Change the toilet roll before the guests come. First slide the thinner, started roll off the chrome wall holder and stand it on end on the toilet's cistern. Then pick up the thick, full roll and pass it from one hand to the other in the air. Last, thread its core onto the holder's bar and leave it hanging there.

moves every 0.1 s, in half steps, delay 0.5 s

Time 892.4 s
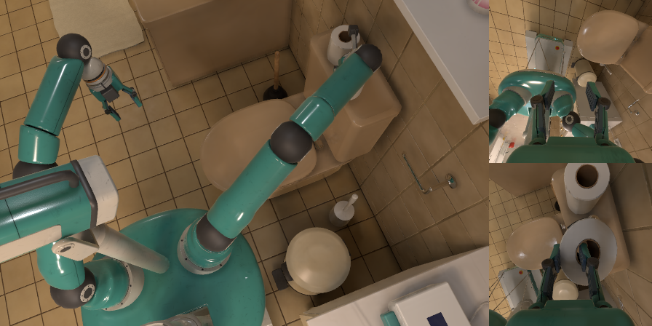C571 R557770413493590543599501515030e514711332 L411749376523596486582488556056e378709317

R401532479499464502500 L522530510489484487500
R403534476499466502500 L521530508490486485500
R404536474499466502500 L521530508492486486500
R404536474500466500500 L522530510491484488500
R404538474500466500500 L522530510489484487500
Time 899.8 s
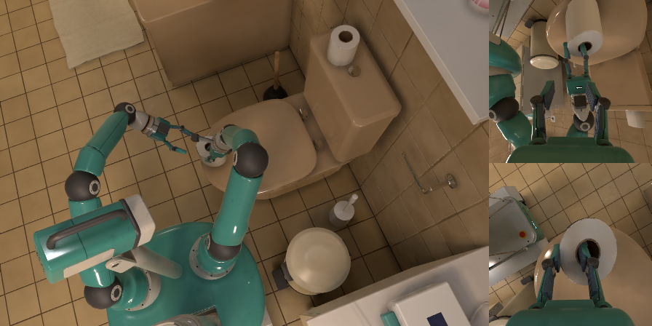C571 R451866386458591506513500599030e493757340 L434835386573566482533489594056e374776330

hold
hold
hold
hold
hold
R503488499
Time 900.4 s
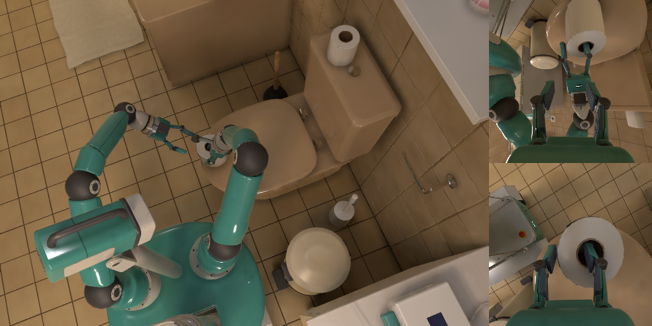C571 R451867386458591505513500599056e493758341 L434835386573566482533489594056e374776330

R505476499
R508458498
R511446497497500501500
R514446496495504501500
R516456493489508503500
R515470490481512505500
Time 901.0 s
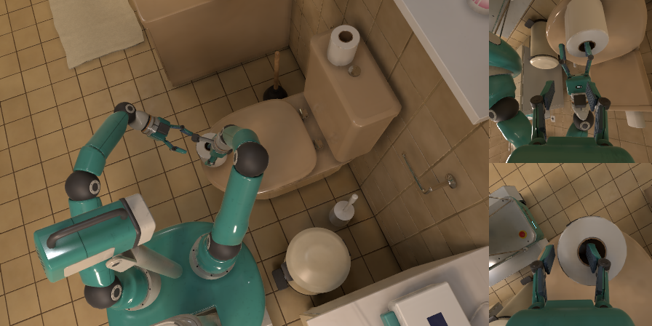C571 R452865386458591506513500599056e494757339 L434835386573566482533489594056e374776330

R514482487474516505500
R514486487471518506500
R514484487470520508500
R514480487470520508500
R514480487471520506500
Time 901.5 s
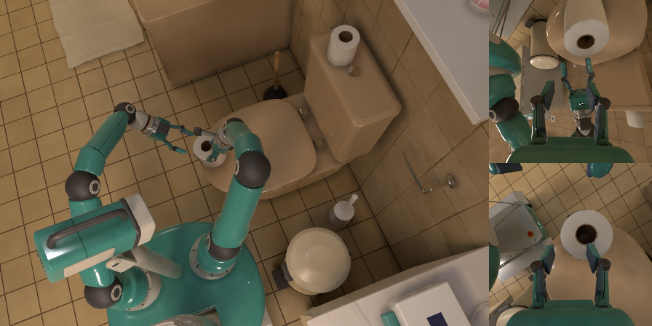C571 R456853384456590499520511597056e495753332 L434835386573566482533489594056e374776330

R515478486471520506500
R515478486468518507500 L503500499
R514476487468518507500 L512514500497496501500
R515476490470518508500 L522532501494490499500
R516476488471520506500 L537556501489484496500
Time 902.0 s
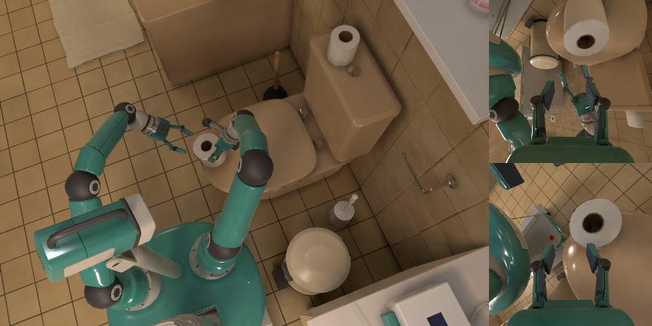C571 R460848381449584484536538585056e497755334 L434835386573566482533489594056e374776330

R516476488469520505500 L546572501484480495500
R517474491468518507500 L541564501486482496500
R517474491470518508500 L530542501492486498500
R517474491470518508500 L514518499
R517476491471516506500
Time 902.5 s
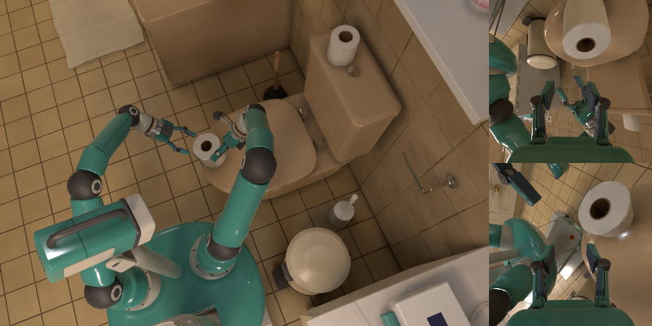C571 R463843378441575472545560566056e499757336 L438842387575564484527493596056e375778332

R511480493476512505500 L500498500
R507486495485508503500
R504492498
hold
hold
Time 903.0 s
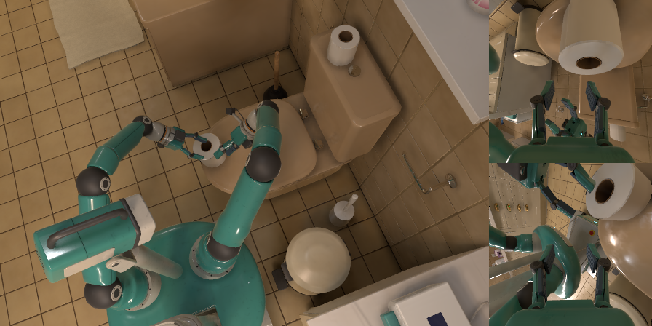C571 R468836376430561463550579536056e502760338 L445852387577562487517500599056e378783335

hold
R500498500
hold
R499500502
hold
R500498500
hold
L500498500500498500500
L498504499501496503500
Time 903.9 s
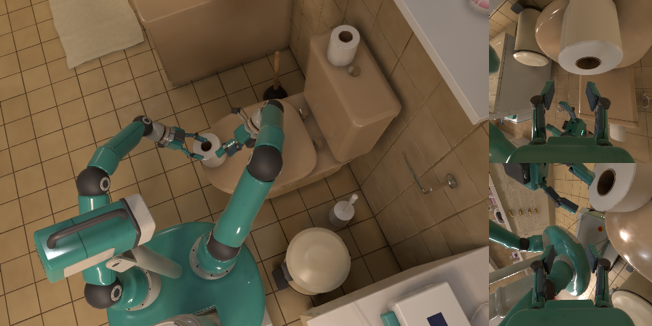C571 R469835375429559462550581531056e503760338 L445852387577562487517500599056e378783335

L498512496500492507500
L499524495501488510500
L501532494502486513500
L505534496503490511500
L509530496501494505500
L511526497
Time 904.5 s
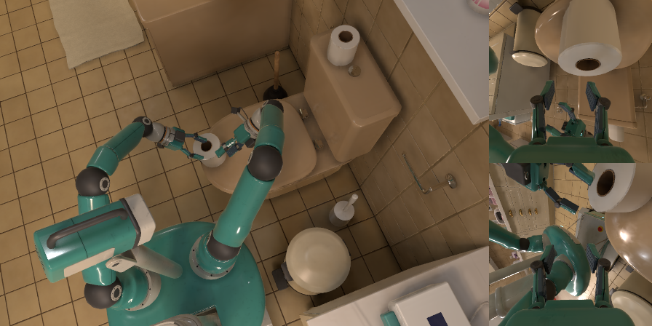C571 R469835376429559462550581531056e503760339 L445854387576565490513500599056e378782334

L513524498
L510518499
L507510500
L504502500
hold
